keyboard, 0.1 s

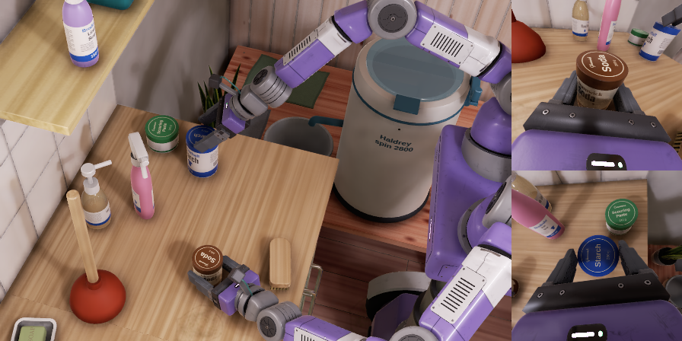R -59 1232 1124, -67 74 4, 6 0 100, 77. L -39 1319 808, -69 24 68, 70 0 71, 62. Camera 1358, 4 77 64, 100 -5 0

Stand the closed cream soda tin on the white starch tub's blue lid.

R> r7 x11 L> x12
